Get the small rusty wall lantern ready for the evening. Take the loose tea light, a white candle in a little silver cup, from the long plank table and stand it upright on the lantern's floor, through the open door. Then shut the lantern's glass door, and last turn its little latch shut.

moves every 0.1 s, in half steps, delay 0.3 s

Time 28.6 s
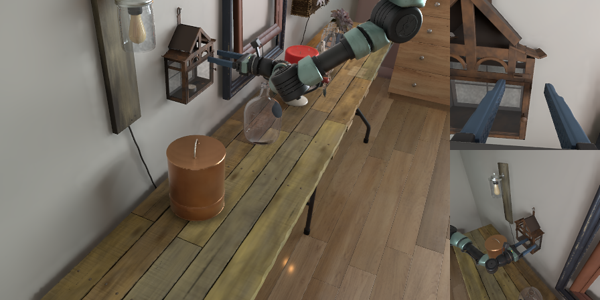C535 R491655618411500547547500589058e544632517

R506482511
R508494517
R506506511
R504510506503500499500
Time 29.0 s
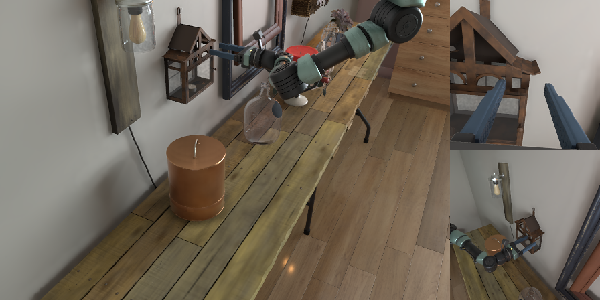C535 R493648619412500547547500588058e542630516

R501512503508500497500
R501512503511500496500
R503512503511500494500
R504510506512500492500
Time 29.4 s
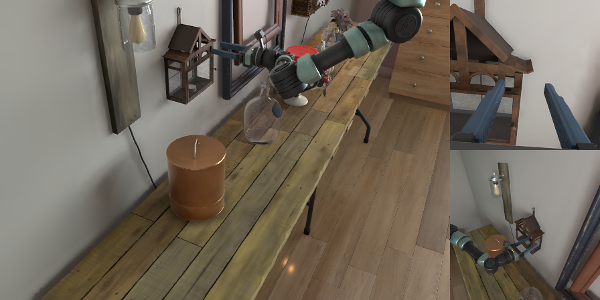C535 R494650621412500547547498588058e543631518

R505506509512500492500
R506504511511500494500
R506502511511500496500
R504500511511500496500
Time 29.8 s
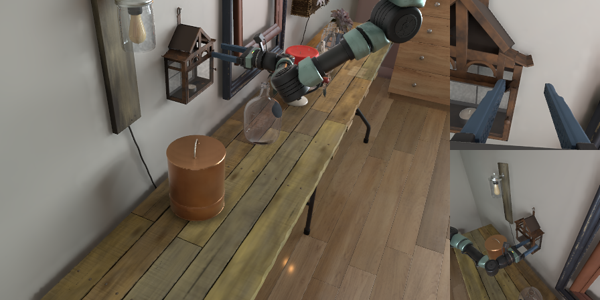C535 R494652622411500547546488588058e544634519

hold
hold
hold
R503502503
